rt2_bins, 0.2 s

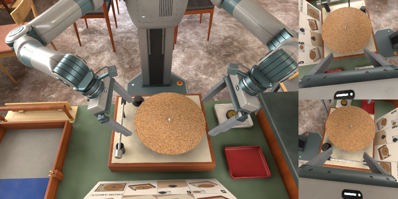R 650 -120 935, 0 47 -88, 100 -1 0, 128. L 656 165 934, 0 -47 -88, -100 1 0, 128. Base. Camera 1012 -30 1514, -60 -2 -80, 1 100 -4

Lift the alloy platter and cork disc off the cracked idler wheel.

0 128 128 128 128 128 128 0 128 128 128 128 128 128 0 128 128 128
